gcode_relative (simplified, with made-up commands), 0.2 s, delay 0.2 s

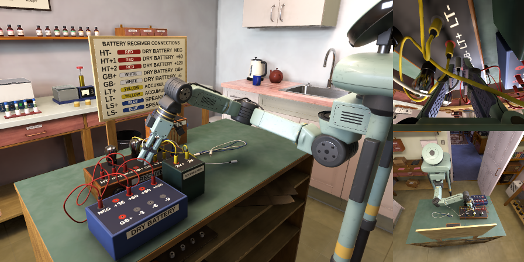R 659 452 106, 22 43 -88, -90 43 -1, 15. Base. Camera -23 864 482, 68 -65 -35, -69 -73 1

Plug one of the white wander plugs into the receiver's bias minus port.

G91 G1 X-3.4 Y-6.4 Z10.3 A0.6 B0.0 C0.0 S24.7
